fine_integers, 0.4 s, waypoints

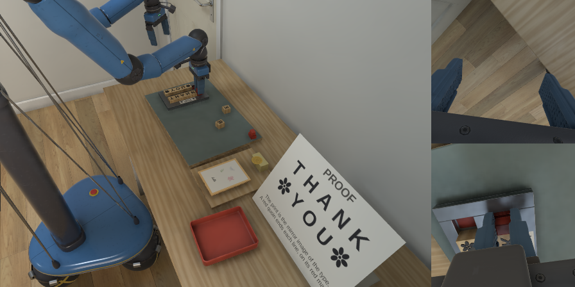R 576 -166 48, -1 0 -100, -29 -96 0, 19. L 612 143 160, 9 -4 -100, -93 -35 -7, 94. Camera -131 -1029 817, 49 52 -70, 73 -68 0
57601,-16588,4826,-31056,4537,157,1864,61189,14261,15951,-25670,17749,-1515,9400

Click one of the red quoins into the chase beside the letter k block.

57636,-16570,4030,-31056,4533,172,0,61204,14282,15960,-25678,17741,-1512,9400
